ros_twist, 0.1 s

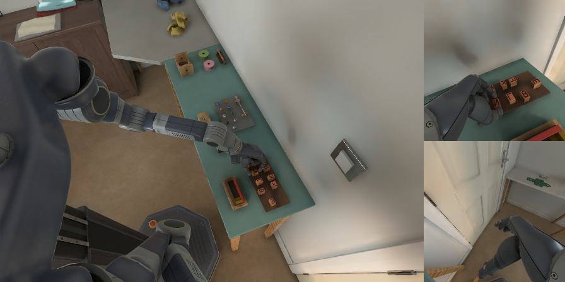R 345 -328 239, 41 26 -87, 19 -96 -20, 96, tips 15 -12 123, 21 106 124, 4 106 125, -13 107 122, -28 104 102. L 484 65 35, 0 -38 -92, -100 0 0, 15, tips 15 -26 125, 15 -68 125, 6 -43 74, -10 -40 66, -21 -39 60. Base. Camera 281 -225 855, 10 49 -86, 94 -32 -8

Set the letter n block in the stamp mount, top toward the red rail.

right_twist: {linear: {x: 0.000, y: 0.000, z: 0.000}, angular: {x: 0.00, y: 0.00, z: 0.00}}
right_gripper: {position: 0.096}
right_thumb: {thumb_x: 0.000, thumb_y: 0.000, thumb_z: 0.000}
right_index: {index_x: 0.000, index_y: 0.000, index_z: 0.000}
right_middle: {middle_x: 0.000, middle_y: 0.000, middle_z: 0.000}
right_ring: {ring_x: 0.000, ring_y: 0.000, ring_z: 0.000}
right_little: {little_x: 0.000, little_y: 0.000, little_z: 0.000}
left_twist: {linear: {x: -0.001, y: 0.001, z: -0.011}, angular: {x: 0.00, y: 0.00, z: 0.00}}
left_gripper: {position: 0.015}
left_thumb: {thumb_x: 0.000, thumb_y: 0.000, thumb_z: 0.000}
left_index: {index_x: 0.000, index_y: 0.000, index_z: 0.000}
left_middle: {middle_x: 0.000, middle_y: 0.000, middle_z: 0.000}
left_ring: {ring_x: 0.000, ring_y: 0.000, ring_z: 0.000}
left_little: {little_x: 0.000, little_y: 0.000, little_z: 0.000}
cmd_vel: {linear: {x: 0.000, y: 0.000}, angular: {z: 0.00}}
